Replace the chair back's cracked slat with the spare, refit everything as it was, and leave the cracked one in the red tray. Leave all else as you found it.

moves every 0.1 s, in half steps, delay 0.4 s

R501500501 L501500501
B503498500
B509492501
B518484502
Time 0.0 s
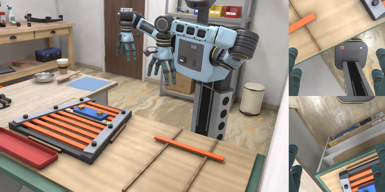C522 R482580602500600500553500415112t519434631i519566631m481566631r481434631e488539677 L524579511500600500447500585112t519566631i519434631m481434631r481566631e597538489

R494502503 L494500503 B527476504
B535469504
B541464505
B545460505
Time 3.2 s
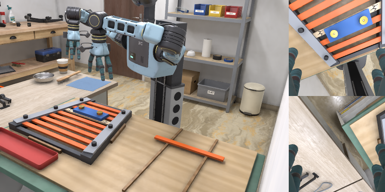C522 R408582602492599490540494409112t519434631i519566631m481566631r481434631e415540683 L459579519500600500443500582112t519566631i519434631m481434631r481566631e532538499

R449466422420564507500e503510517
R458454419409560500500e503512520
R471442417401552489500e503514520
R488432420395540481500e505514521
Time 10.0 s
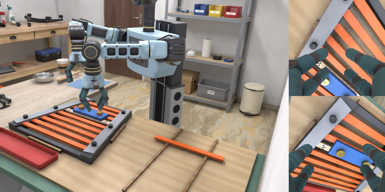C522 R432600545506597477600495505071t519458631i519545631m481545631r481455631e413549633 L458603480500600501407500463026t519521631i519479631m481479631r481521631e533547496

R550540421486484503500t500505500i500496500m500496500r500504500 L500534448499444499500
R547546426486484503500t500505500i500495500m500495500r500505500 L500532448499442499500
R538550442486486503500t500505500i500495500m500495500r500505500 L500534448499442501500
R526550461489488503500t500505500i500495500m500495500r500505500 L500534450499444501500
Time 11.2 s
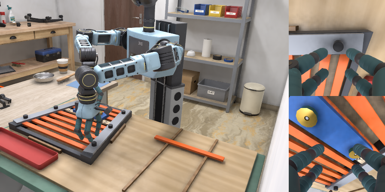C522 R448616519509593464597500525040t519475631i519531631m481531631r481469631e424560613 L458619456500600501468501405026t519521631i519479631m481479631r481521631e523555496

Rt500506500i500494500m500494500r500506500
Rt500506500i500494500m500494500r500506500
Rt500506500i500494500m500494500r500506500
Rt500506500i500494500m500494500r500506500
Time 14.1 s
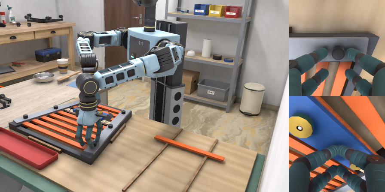C522 R448623518510593465597500526000t518498629i519506629m481504630r481496630e425563612 L458625456500600500469500405026t519521631i519479631m481479631r481521631e521557496

L496498499
R497522500
hold
hold
L500500500
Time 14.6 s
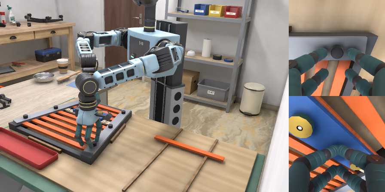C522 R448623518510593465597500526000t518498629i519506629m481504630r481496630e425563612 L458625456500600500469500405028t519522631i519478631m481479631r481521631e521557497

Lt500495500i500504500m500505500r500495500
Li500505500
Lt500495500m500505500r500494500
Lt500495500i500505500m500505500r500494500
Lt500495500i500505500m500505500r500494500
Lt500499500i500502500m500505500r500495500
Lt500495498i500507497m500507497r500493497
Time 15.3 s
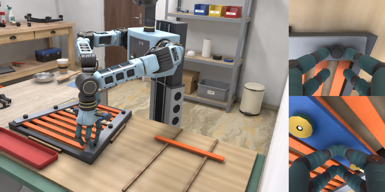C522 R448623518510593465597500526000t518498629i519506629m481504630r481496630e425563612 L458625456500600500469500405020t519518631i519481631m481482631r481517631e521557497

Lt500482491i500527486m500525486r500475485
Lt500470482i500542470m500538471r500462470
Lt500467478i500546463m500537467r500463466
Lt500468479m500536468
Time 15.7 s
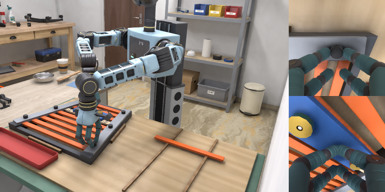C522 R448623518510593465597500526000t518498629i519506629m481504630r481496630e425563612 L458625456500600500469500405016t519516632i519483632m481488631r481511631e521557497

Lt500469480r500464468
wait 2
L499496501
L499494501
L499492501
L499490501
L499490501499498499500
hold
Lt500473483i500543465m500535470r500465469
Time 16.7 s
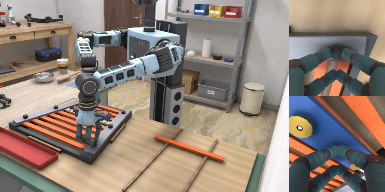C522 R448623518510593465597500526000t518498629i519506629m481504630r481496630e425563612 L458625456500600500469500405011t518513630i519485630m481495627r481504627e521557497

Lt500473482m500536468r500464468
hold
hold
hold
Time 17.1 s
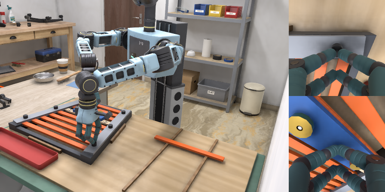C522 R448623518510593465597500526000t518498629i519506629m481504630r481496630e425563612 L458624456500600500470500405002t518509628i519491628m481495627r481504627e521556497

hold
L499502499
L497504497
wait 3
L499486499i500539467
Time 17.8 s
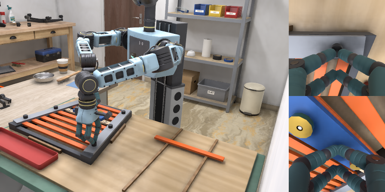C522 R448623518510593465597500526000t518498629i519506629m481504630r481496630e425563612 L458624456500600500470500405002t518509628i519491629m481495627r481504627e521557497

L500472500t500479487i500533476m500529477r500471477
L500470500t500495497i500513493m500509494r500491494
Lt500510503i500493501m500488503r500513503
Lt500513503i500487502m500484503r500517503
L499498501t500514504
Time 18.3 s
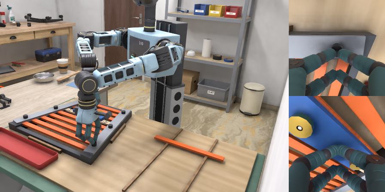C522 R448623518510593465597500526000t518498629i519506629m481504630r481496630e425563612 L458623456500600500470500405002t518509628i519491629m481495627r481504627e520557497

Lt500507501i500490502r500510502
Li500496501m500496501
L502498504500504500500t500508500i500491501m500491501r500510501
L506492520500516500500t500511500i500488500m500488500r500512500
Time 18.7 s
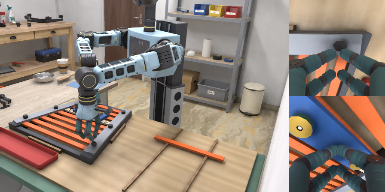C522 R448623518510593465597500526000t518498629i519506629m481504630r481496630e425563612 L458620456500600500470500405011t518515630i519488629m481488629r481512629e521555497

L515488542500532500500m500489500r500511500
L531490578500556500500
L542492608501574499500i500497500
L551496627501586499500
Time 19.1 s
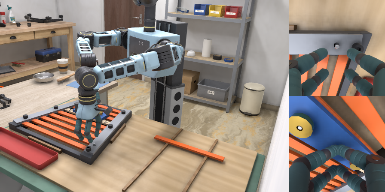C522 R448623518510593465597500526000t518498629i519506629m481504630r481496630e425563612 L458619456500600499469499405034t518525631i519476631m481476631r481524631e523554496

L552498634501592499500e590492497
L554500638503596500500
L552500640504596498500
L554502641503596497500
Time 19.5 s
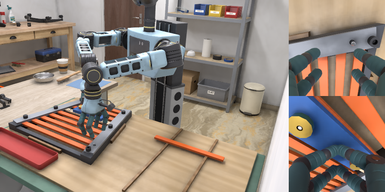C522 R448623518510593465597500526000t518498629i519506629m481504630r481496630e425563612 L462618466500600499446499416049t518533631i519468631m481468631r481532631e532552495

L554502638503596497500
L554504638501596499500
L549510629501590499500
L538520599503574497500
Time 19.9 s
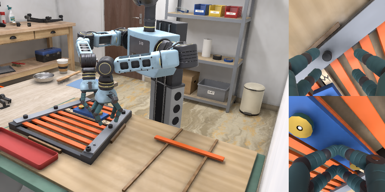C522 R448623518510593465597500526000t518498629i519506629m481504630r481496630e425563612 L471618488499600499411499455050t518533631i519467631m481467631r481533631e546552494

L526526569503554497500
L512522536
L506512517503514500500
hold
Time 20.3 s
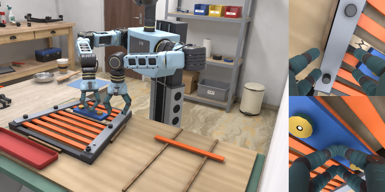C522 R448623518510593465597500526000t518498629i519506629m481504630r481496630e425563612 L480618511499600498400499507050t518533631i519467631m481467631r481533631e554554495

L499502501
hold
hold
L497510500
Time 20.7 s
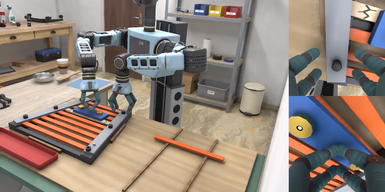C522 R448623518510593465597500526000t518498629i519506629m481504630r481496630e425563612 L483621519500600499404500529050t518533631i519467631m481467631r481533631e554555495

R497526503 L497522500501502499500e496496499
R499528501497502500500 L497528500
R497530500 L497530500
R499530499 L497524500
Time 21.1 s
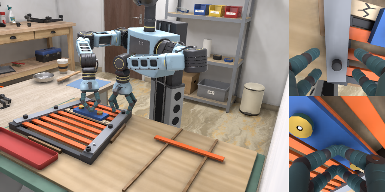C522 R448623518510593465597500526000t518498629i519506629m481504630r481496630e425563612 L483622519500600500405500530050t518533631i519467631m481467631r481533631e555556495

L499520501
L499512499
L499508499
hold
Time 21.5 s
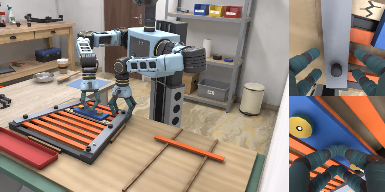C522 R448623518509593464597500525000t518497629i519506629m481504630r481496630e425563612 L483626519500600500405500531050t518533631i519467631m481467631r481533631e553555495

hold
hold
hold
hold
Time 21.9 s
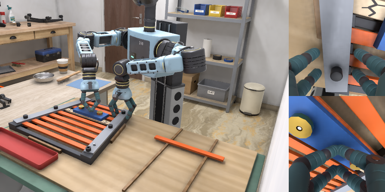C522 R448623518509593464597500525000t518497629i519506629m481504630r481496630e425563612 L483628519500600500405500531050t518533631i519467631m481467631r481533631e553556495

L497500497
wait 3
Lt500492500i500508500m500508500r500492500
Lt500488500i500512500m500512500r500488500
Lt500493500i500507500m500506500r500494500
Lt500487496i500521494m500521494r500479494
Lt500471486i500543476m500543476r500457476
Lt500459474i500556454m500555454r500445454
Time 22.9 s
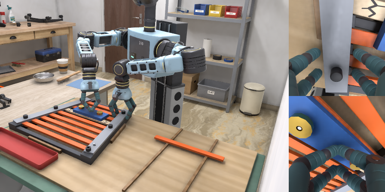C522 R448623518509593464597500525000t518497629i519506629m481504630r481496630e425563612 L483628519500600500405500531043t518529631i519470631m481470631r481530631e553556495

Li500555453
Lt501461476m500554454
L499500499r500447456
hold
hold
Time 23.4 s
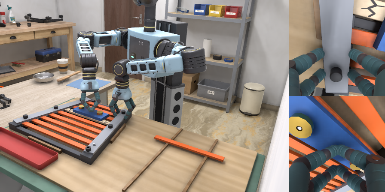C522 R448623518509593464597500525000t518497629i519506629m481504630r481496630e425563612 L483628519500600500405500531032t518523630i519475631m481475631r481524630e553556495

L499498499
L499494499
L499492499501498499500
L499488499
L497486497503500500500
L497486497503500500500
hold
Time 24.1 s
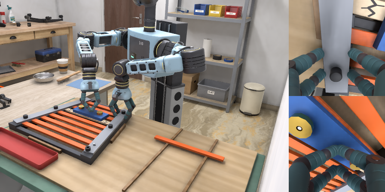C522 R448623518509593464597500525000t518497629i519506629m481504630r481496630e425563612 L483628519500600500405500531032t519523630i519475631m481475631r481524630e553556495

L499498499
L499500499500498500500
hold
Lt499462477
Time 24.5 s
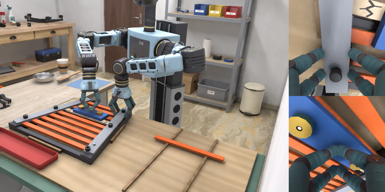C522 R448623518509593464597500525000t518497629i519506629m481504630r481496630e425563612 L483626519501600502405500532032t519523629i519475631m481475631r481524630e553556495

hold
L499500499
L499498499
L499496499
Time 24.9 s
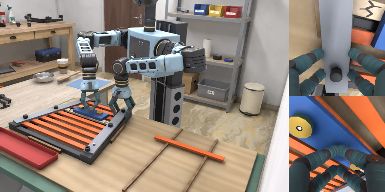C522 R448623518509593464597500525000t518497629i519506629m481504630r481496630e425563612 L483626519501600502405500531032t519523629i519475631m481475631r481524630e553556495

hold
hold
hold
R499526499 L499502499
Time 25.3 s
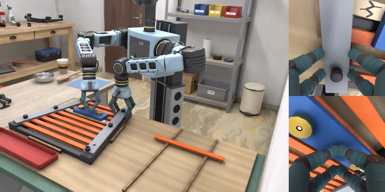C522 R448623518509593464597500525000t518497629i519506629m481504630r481496630e425563612 L483626519501600502405500531032t518523629i519475631m481475631r481524630e553556495

R499522499 L499506499
L499508501497500500500
R499520499 L499508501
L499508501496500502500
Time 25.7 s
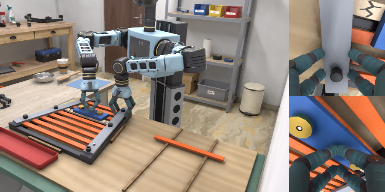C522 R448623518509593464597500525000t518497629i519506629m481504630r481496630e425563612 L483625519501600503405500531032t518523629i519475631m481475631r481524630e553556495

L500508500
L500508500
L500506500497500500500
hold
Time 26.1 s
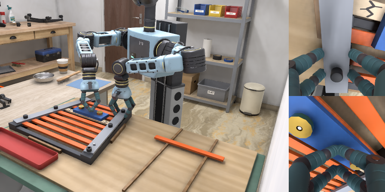C522 R448623518509593465597500525000t518498629i519506629m481504630r481496630e425563612 L483627519501600501405500531032t518523629i519475631m481475631r481524630e553556495

hold
hold
hold
hold
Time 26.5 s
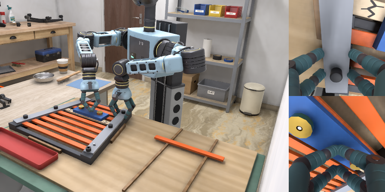C522 R448623518509593464597500525000t518498629i519506629m481504630r481496630e425563612 L483628519500600500405500531032t518523629i519475631m481475631r481524630e553556495

L499504499t500479492i500535483m500535483r500467484
Lt500501500i500501500m500499500r500499500
Lt500502500i500498500m500498500r500502500
L497502500t500504500i500496500m500496500r500504500
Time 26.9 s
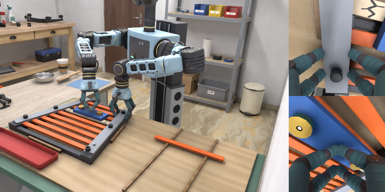C522 R448623518509593464597500525000t518498629i519506629m481504630r481496630e425563612 L483628519501600500405501531032t518523629i519475631m481475631r481524630e553556495

L497500500t500505501i500496500m500496500r500506501
L499496501t500506501i500496500m500496500r500507501
L500486500t500504501
L500476500i500499500r500503500
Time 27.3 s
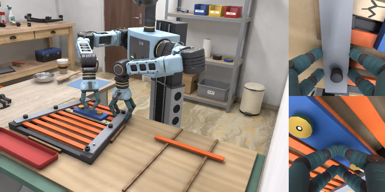C522 R448623518509593464597500525000t518497629i519506629m481504630r481496630e425563612 L483628519500600500405500531039t518526630i519471631m481471631r481526630e553556495

L500468500
L500466500
L500476500
L497486500
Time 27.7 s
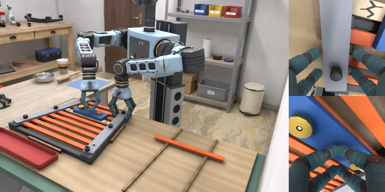C522 R448623518509593464597500525000t518498629i519506629m481504630r481496630e425563612 L483627519500600500405500531047t518531631i519468631m481468631r481532631e553556495

hold
hold
hold
L494490486500488500500t500494500i500506500m500506500r500494500
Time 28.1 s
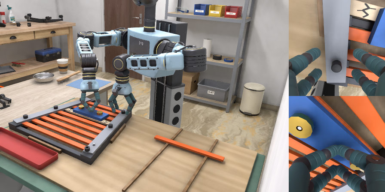C522 R448623518509593464597500525000t518498629i519506629m481504630r481496630e425563612 L483622519500600500405500531047t518532631i519468631m481468631r481532631e554555495

L486482468500472500500t500496500i500507499m500507499r500493499
L472480433500448500500t500481495i500529491m500529491r500471491
L460486402500428500500t500495500i500505500m500505500r500496500e484486499
L451492380500414500500t500497501i500501501m500502501r500498501
L446496367499408501500t500489497i500515495m500515495r500485495
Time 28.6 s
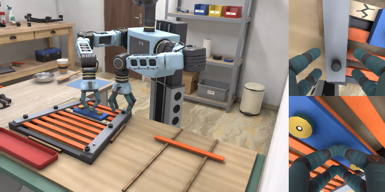C522 R448623518509593464597500525000t518498629i519506629m481504630r481496630e425563612 L483621519500600500405500530046t518531631i519469631m481468631r481532631e554555495

L445498363499406501500t500501501i500496502m500497502r500503502
L445500363497404500500
L445502363497404500500
L445502363497404500500
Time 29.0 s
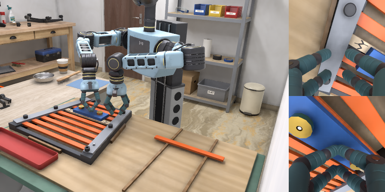C522 R448623518509593464597500525000t518498629i519506629m481504630r481496630e425563612 L477618505501600501400501495023t518521630i519482629m481482629r481519629e551553495

L445502363496406502500i500498500
L446502370496410502500
L456506392496424502500m500499500
L465510420497442500500
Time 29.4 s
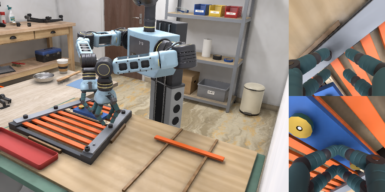C522 R448623518509593464597500525000t518498629i519506629m481504630r481496630e425563612 L468618483501600501417501444024t518520631i519480631m481481631r481519631e542552494

L479510453497464500500
hold
hold
hold
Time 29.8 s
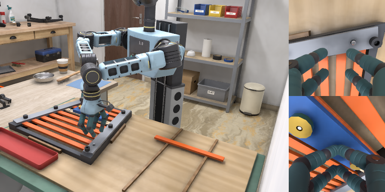C522 R448623518509593465597500525000t518498629i519506629m481504630r481496630e425563612 L459619460500600501458501409027t518521631i519479631m481479631r481521631e524555496

hold
hold
L496508502
L494516503
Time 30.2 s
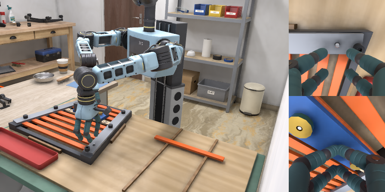C522 R448623518509593464597500525000t518498629i519506629m481504630r481496630e425563612 L457620456500600501469501405027t518521631i519479631m481479631r481521631e521556497

L494524503
L496526502
L497522500
L499516499
L500512500
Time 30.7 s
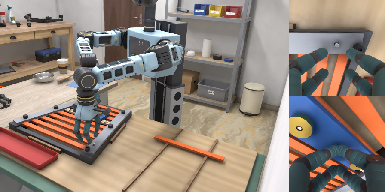C522 R448623518509593464597500525000t518498629i519506629m481504630r481496630e425563612 L457621456500600500469500405027t518521631i519479631m481478631r481521631e520556497

hold
hold
hold
hold
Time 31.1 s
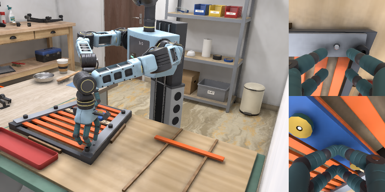C522 R448623518509593464597500525000t518498629i519506629m481504630r481496630e425563612 L456624456500600500469500405027t518521631i519479631m481478631r481521631e519558497

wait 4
Lt500495500i500505500m500505500r500495500
hold
Lt500495500m500505500r500495500
L499502501t500495500i500505500m500505500r500495500
Lt500495500i500505500m500505500r500495500
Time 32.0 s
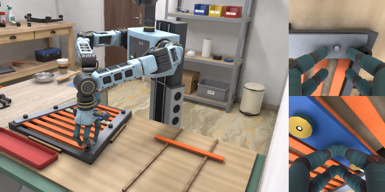C522 R448623518509593464597500525000t518498629i519506629m481504630r481496630e425563612 L457625456500600500469500405027t518521631i519479631m481478631r481521631e520558497

Lt500495500m500505500r500495500
Lt500496500i500505500m500505500r500495500
L500500500t500496499i500505498m500506498r500494498
Lt500499500i500502500m500502500r500498500
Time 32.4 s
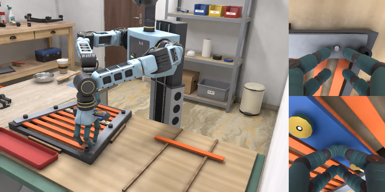C522 R448623518509593464597500525000t518498629i519506629m481504630r481496630e425563612 L457625456500600500469500405014t518515631i519484631m481485631r481515631e520558497

hold
Li500500501
hold
hold
